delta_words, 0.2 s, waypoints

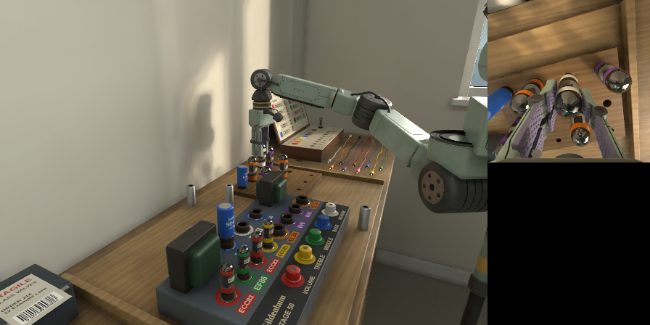R 61 312 1057, 0 100 0, 68 0 73, 32. Base. Camera 432, 0 32 95, 100 1 0

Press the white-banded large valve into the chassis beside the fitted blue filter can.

R left 1 up 46 near 7 tipaway 0 close 32 B500500500
